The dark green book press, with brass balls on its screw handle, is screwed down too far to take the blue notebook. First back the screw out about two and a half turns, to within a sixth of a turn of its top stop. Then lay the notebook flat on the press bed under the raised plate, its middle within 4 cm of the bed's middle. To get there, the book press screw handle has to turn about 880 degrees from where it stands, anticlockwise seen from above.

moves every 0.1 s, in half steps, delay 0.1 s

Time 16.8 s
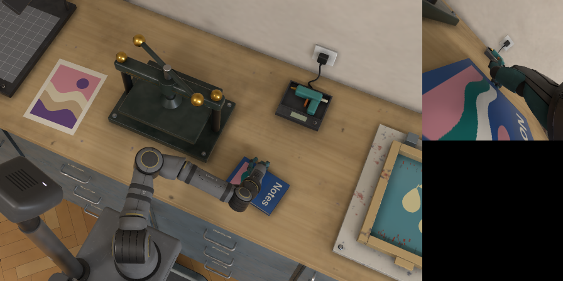C564 R543948440520593532549463579000t544574561i518559605m503559604e451897426

Ri500501500m500501500
Ri500502500m500503501
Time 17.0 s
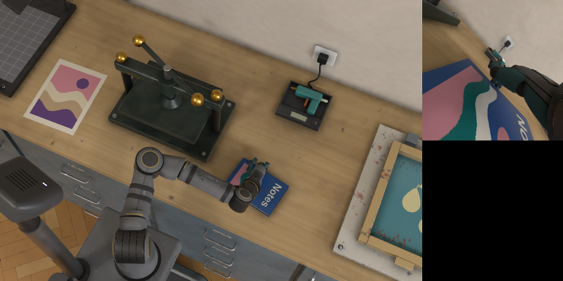C564 R543948440520593532549463579000t544574561i518560605m503558604e451897426

Rm501506502
Rm500503501
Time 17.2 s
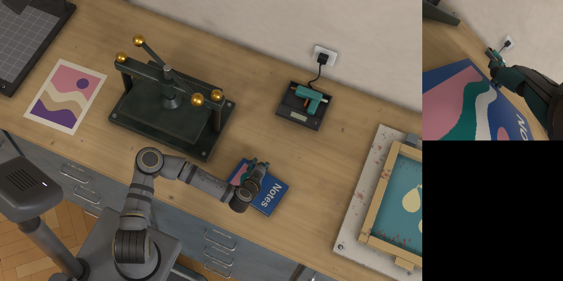C564 R543948439520593532549463579000t544574561i518561605m504561605e452897426

R501500498m500501500
Rm500498500
hold
Rm500499500
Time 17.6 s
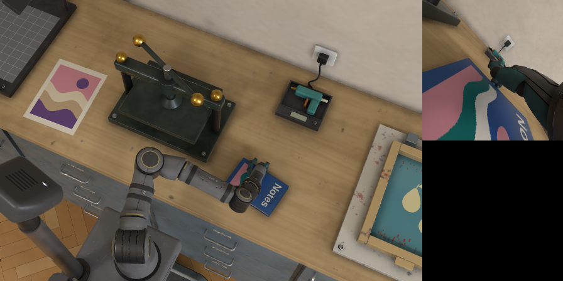C564 R544948439520593532549463579000t544574561i518561605m504561606e452897426

R502500501
hold
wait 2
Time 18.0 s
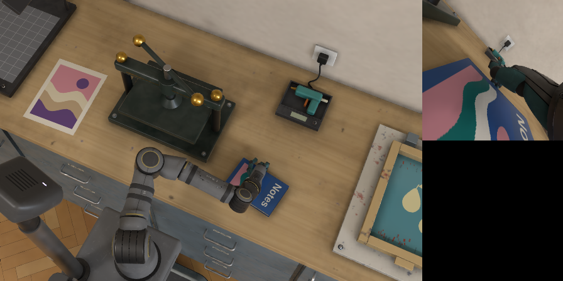C564 R544948439520593532549463579000t544574561i518561605m504561605e452897426

R486500478500502500500
R468500457
R457500438500496500500e493500500
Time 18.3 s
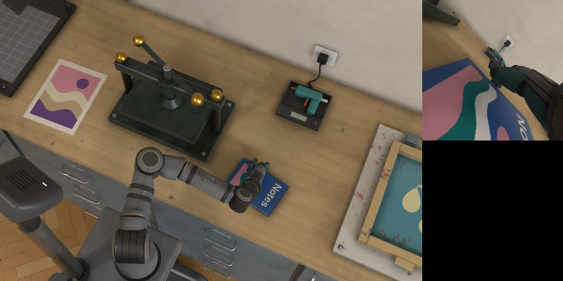C564 R542948437520593531550463578000t544574561i518562605m504562606e451897426

R453500426502488501500i500498500m500499499e504502501
R455500420502484501500i500497500e521506497
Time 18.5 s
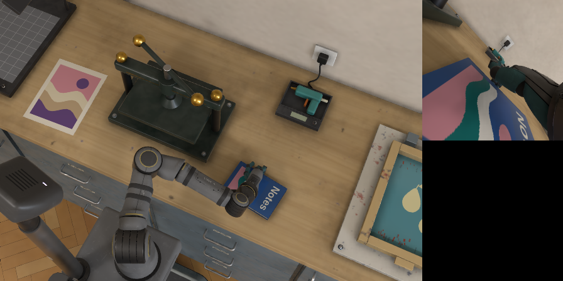C564 R539948433520593532549462579000t544574561i518562605m504562606e450897426

R457500416499482502500i499497499m499498499e529508495
R460500416499480502500i499497499m499498499e540512493
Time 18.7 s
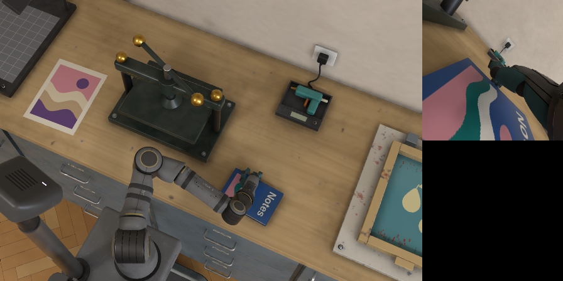C564 R535948427518593533545462581000t544574561i518561606m504561605e452897426

R463500415499480502500m499498500e546518492
R466500417500482500500i500499500m500500501
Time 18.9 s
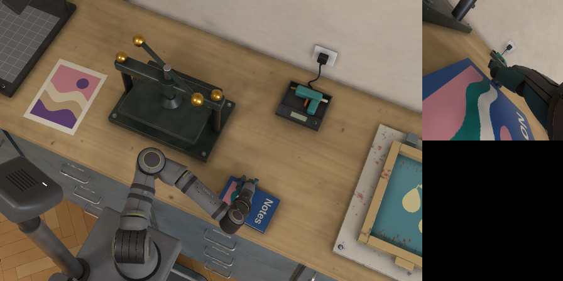C564 R531948419516593534540463584000t545574561i517560605m503560605e455899426

R471500421502484501500i501501500m501501501
R475500428501486503500i502502501
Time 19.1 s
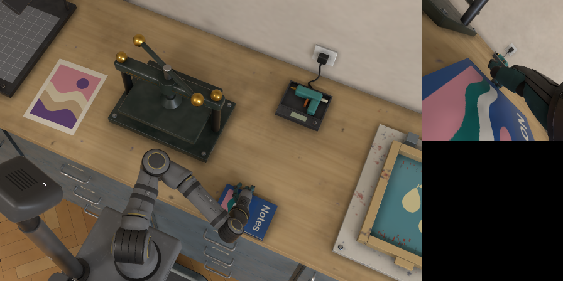C564 R529948414515593534537463585000t545574561i517560605m503560605e459900425

R480496439502488501500i502502501
R489478459503492499500
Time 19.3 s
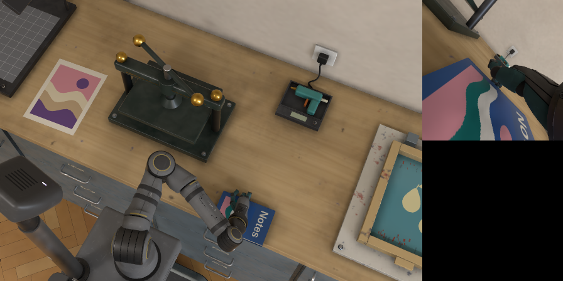C564 R527948408513593535534462586000t544574561i518562606m504562606e463901424

R494458479508496498500i500499500m500499499e534406477
R497442486518498495500i499499499m500498498e533376472
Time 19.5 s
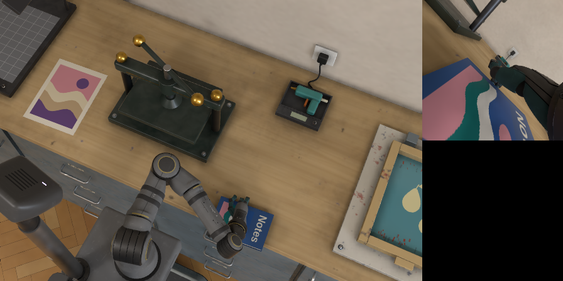C564 R526945405513592537532461586000t544574561i519562606m504562606e466898423

R495436482525498491500e538370461
R493440478528498490500m500499500e538396453
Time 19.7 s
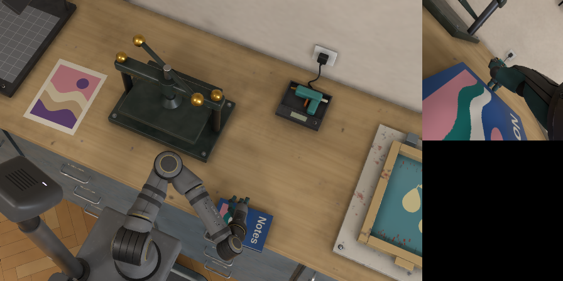C564 R526942404514590541531457585000t544574561i519561605m504560604e469887420

R493448481525498491500m500501501e532408452
R496464488e521432461
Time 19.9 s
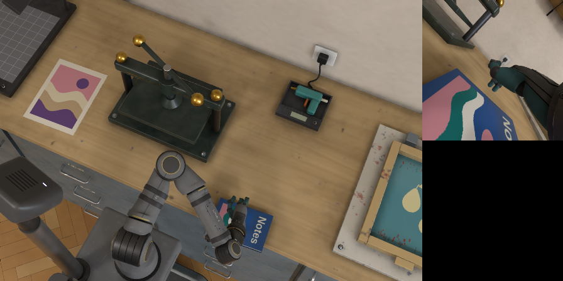C564 R525936402517585549529448580000t544574561i518561605m504560605e471879416

R497480493509500497500e511462476
R499492497
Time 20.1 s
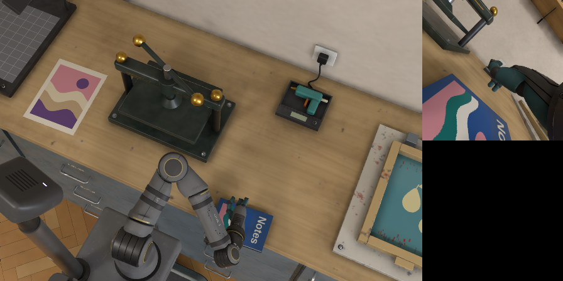C564 R525934402518583552528445578000t544574561i518561605m504561605e473875413

hold
hold
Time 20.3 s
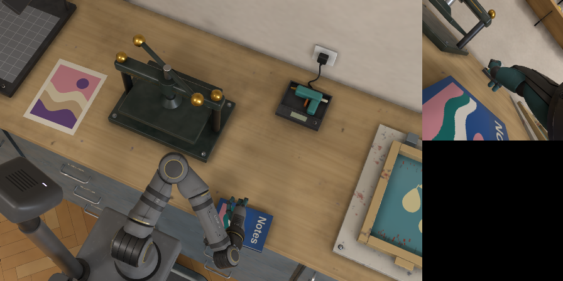C564 R525933402519583553528444578000t544574561i518561605m504561605e473875413

hold
R496500481508500498500t508489512i500504500m500505500e526466464
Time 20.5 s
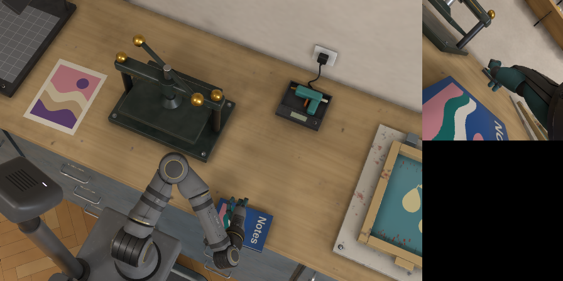C564 R525933401519583553528444578000t545574561i518561605m504561605e473874413

R492500461518500495500t506471528i500507500m500508500e554440423
R486498438531500489500t488453538e580416368
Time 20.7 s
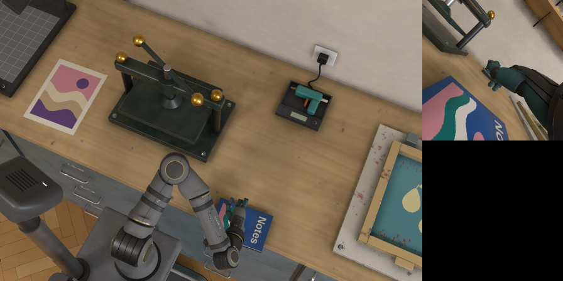C564 R525934399519581556528441576000t551564573i518565605m504565605e476871409

R483496424539500488500t466449532e589418326
R482492416544500484500t464467517e584434294
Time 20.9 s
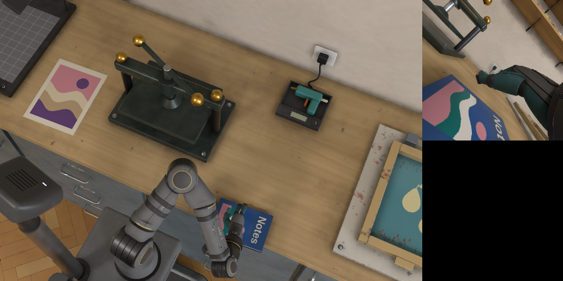C564 R523934394522574563526433569024t538532599i518568605m504568605e483864397

R479490412545500482500t476479505e567456280
R479490412545500482500t489490500e546480276
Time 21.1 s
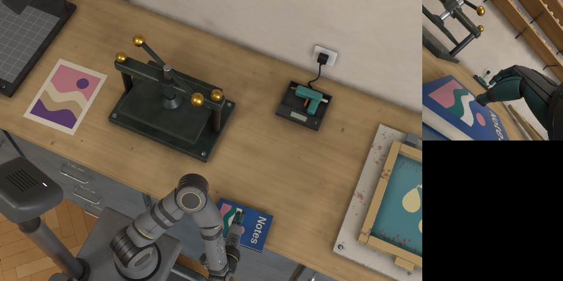C564 R521933386526562574522422558041t516515605i518568605m504569605e490860380

R479492412545500482500e526504280
R482504418545500482500t497497500e511530289
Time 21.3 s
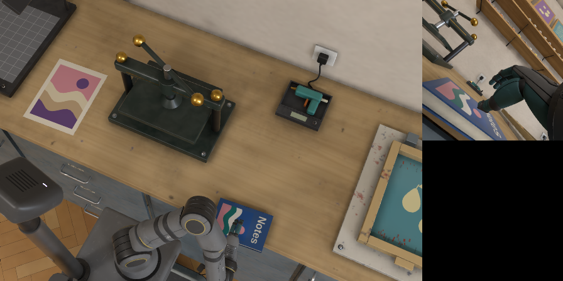C564 R520932381528554579520416550045t514512604i518568605m504569605e493859362

R483518428545500482500t499498500e502558305
R488542446545500482500t500499500e501592325
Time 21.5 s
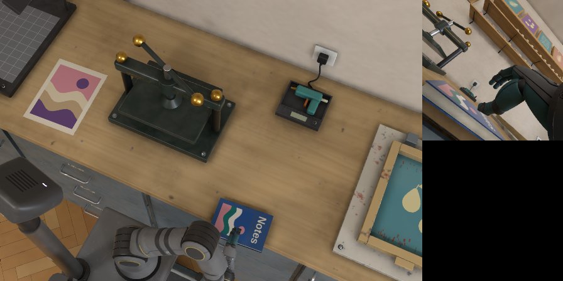C564 R519933375530542585516409539046t512510604i518568605m504569605e494863347

R493562464545500482500e501622350
R499574487545502482500e502640381
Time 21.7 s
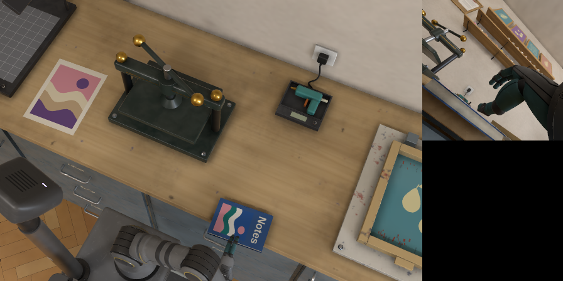C564 R518938371532526591510404525046t513510604i518568605m504569605e494872334

R504576508540502483500e500642413
R512558532529502488500e498612446
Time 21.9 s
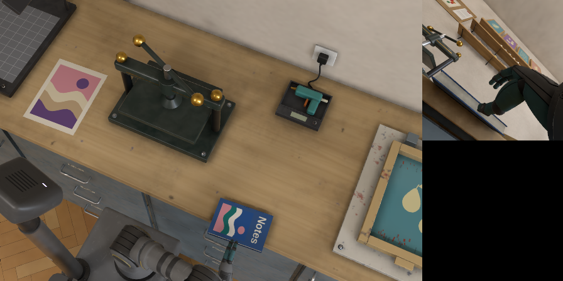C564 R518943371533517593506401516046t513510604i518568605m504569605e494883326

R519538551e495574468
R522518558e495542482
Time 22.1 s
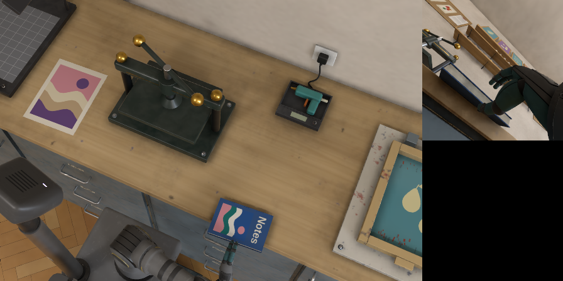C564 R519946375534510594503400509046t513510604i518568605m504569605e494891323

R520508554e493524486
R513502538e492512487
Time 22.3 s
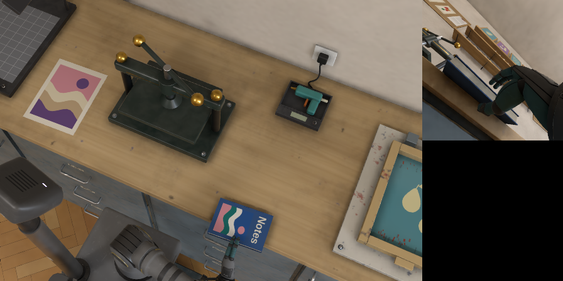C564 R521947379534509594503400508046t513510604i518568605m504569605e493893321

R507500522500500500500e494506491
Re498504496
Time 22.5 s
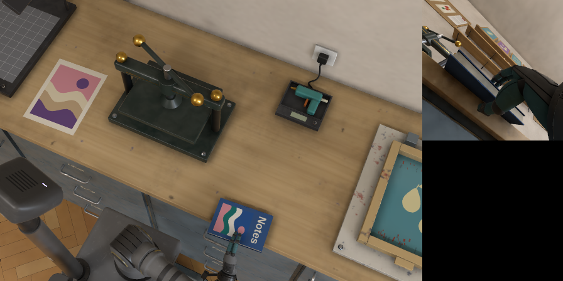C564 R522947381534509594503400508046t513510604i518568605m504569605e493894321

hold
hold
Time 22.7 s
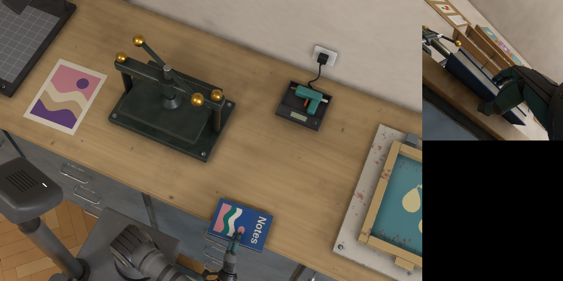C564 R522947382534509594503400508046t513510604i518568605m504569605e493894320

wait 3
R499498502
hold
hold
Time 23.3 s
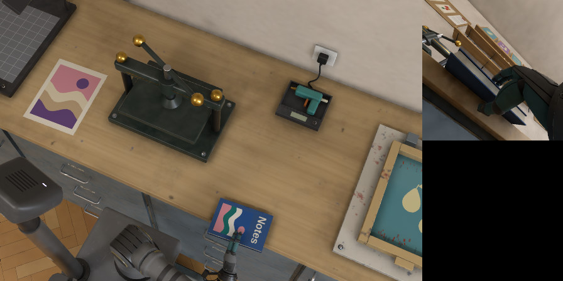C564 R522947382534509594503400508046t513510604i518568605m504569605e493894320

R501500503
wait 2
Rt500505500i500495500m500495500
hold
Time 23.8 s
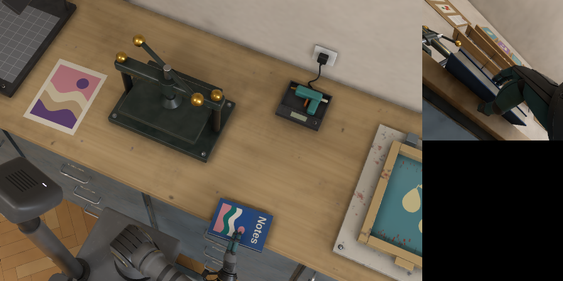C564 R522947382534509594503400508046t513510604i518568605m504569605e493894320

Rt500505500m500495500
Rt500504500i500496500m500495500
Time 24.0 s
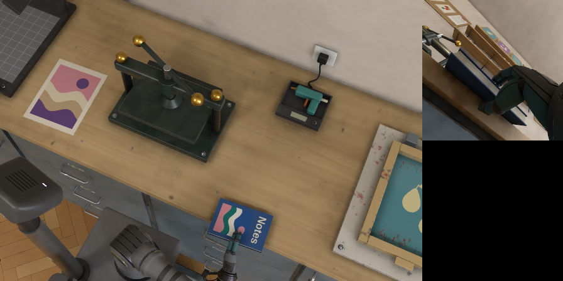C564 R522947382534509594503400508037t513514604i518564605m504564605e493894320

Rt500504500i500496500m500495500
Rt500504500i500496500m500495500
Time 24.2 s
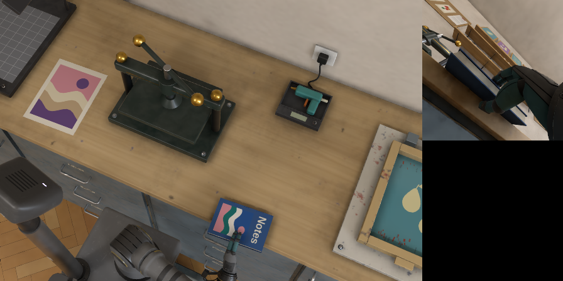C564 R522947382534509594503400508034t513516604i518562605m504562605e493894320

Rt500504500i500496500m500495500
Rt500504500i500496500m500495500
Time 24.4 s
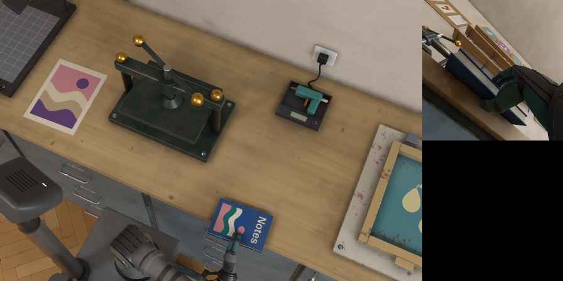C564 R522947382534509594503400508029t513518604i518560605m504559605e493894320

Rt500504500i500496500m500495500
Rt500504500i500496500m499500500
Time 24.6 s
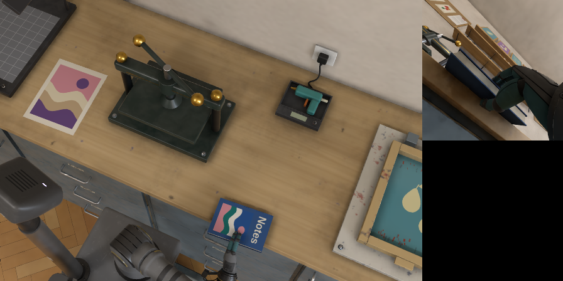C564 R522947382534509594503400508024t513520604i518557605m504556605e493894320

Rt500504500i500496500m500501500
Rt499504500i500501500
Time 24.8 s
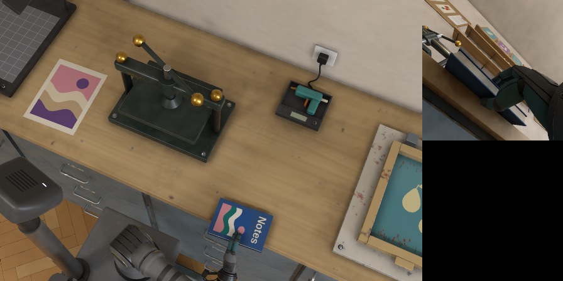C564 R522947382534509594503400508021t513522605i518556605m503556605e493894320

Rt499504500
Rt500505500
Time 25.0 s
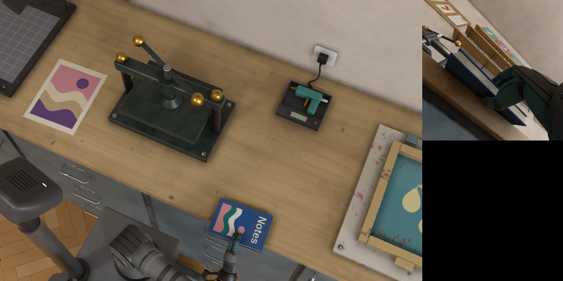C564 R522947382534509594503400508019t513526605i518557605m504557605e493894320

Rt500503500
Rt501508498i499494499m500497499
Rt502517494i499488497m500493498
Rt502523490i499484495m500491497
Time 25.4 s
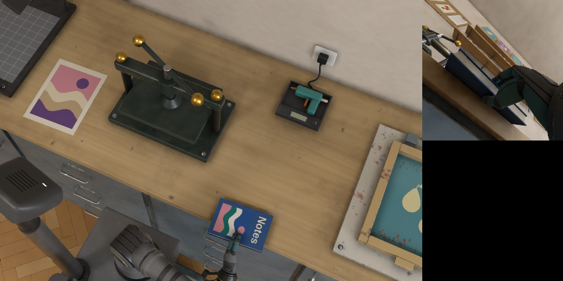C564 R522947382534509594503400508017t513527605i518556605m504556605e493894320

hold
Rt502523490i499485495m500491497
R499492504502500501500
R496480509506498499500e489494488
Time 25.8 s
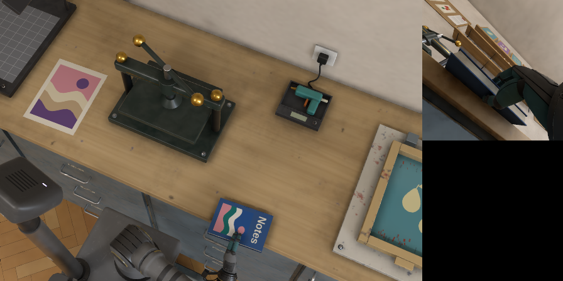C564 R522947382534509594503400508015t512527604i517554605m503555605e493894320

R490466527506494499500e482488481
R476460551501486498500e480484480
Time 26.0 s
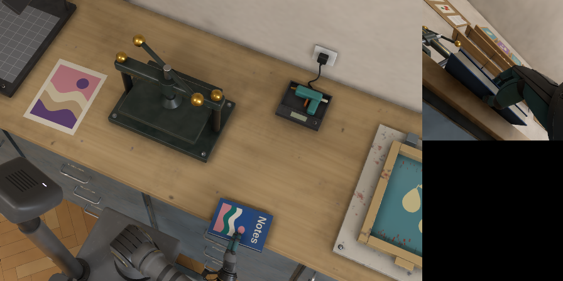C564 R521945383533507594503400506015t512528604i517555605m503555605e492893319

R462454578497478501500e492470497
R451450599492470502500e507460519
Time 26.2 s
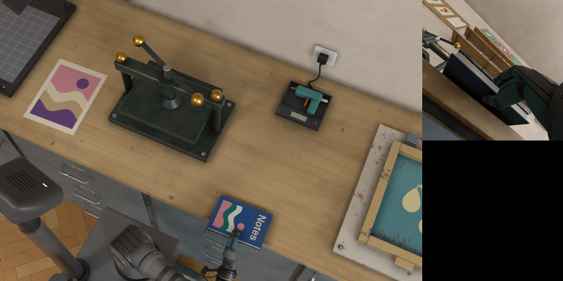C564 R520942387530507595503400507014t512528604i517555605m503555605e490892318

R443450616492464502500
R435450623490460501500
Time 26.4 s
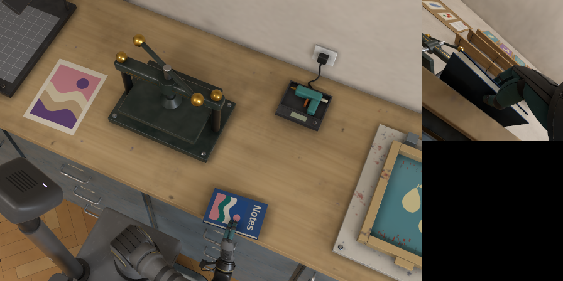C564 R516939395522509597503400509014t512528604i517555605m503555606e492888320

R427452624490460501500
R421454623487460501500
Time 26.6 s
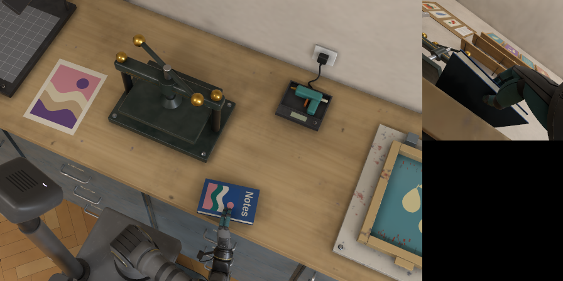C564 R509934407509513599502401513014t512528604i517555605m503555606e494884325

R418460616488462499500e522460558
R417466603488464499500e518468553
